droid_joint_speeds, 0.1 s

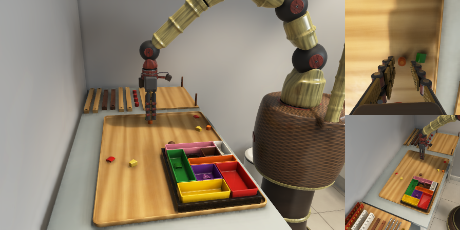R joints -8 30 29 75 0 46 -11, 677 92 912, 0 0 -100, 33 -94 0, 34. Torso joints 247. Base. Camera 422 1164 1379, 13 -91 -39, -99 -15 3

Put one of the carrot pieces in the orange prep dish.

[0.00, 0.06, 0.02, -0.02, 0.00, -0.05, 0.00, 0.74, 0.000, 0.000, 0.000, 0.00]
